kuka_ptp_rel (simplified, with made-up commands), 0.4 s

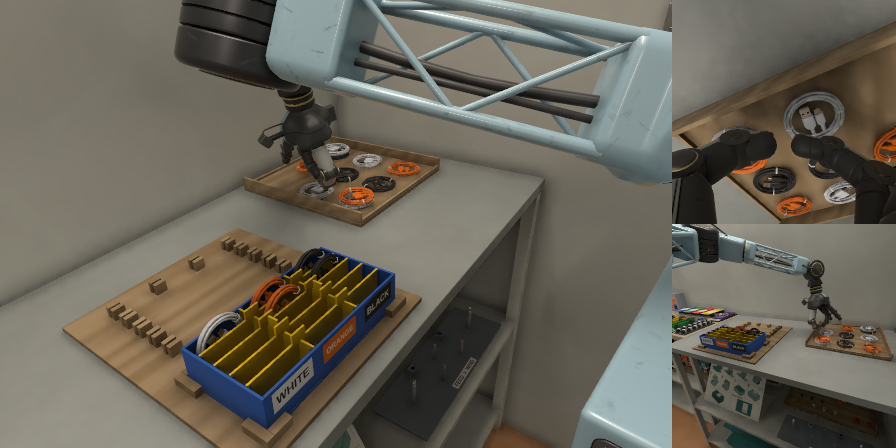R joints -28 76 -72 82 64 66 -25, 829 -184 917, -1 -22 -98, 93 -35 7, 13, tips 0 -19 158, 30 125 157, 0 17 160, -30 125 157. Torso joints 551. Base. Camera 136 476 1339, 62 -62 -49, -73 -68 -5

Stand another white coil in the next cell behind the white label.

PTP_REL {A1 1.00, A2 2.31, A3 0.34, A4 -1.47, A5 1.75, A6 -0.51, A7 2.45}
GRIP(12.6)
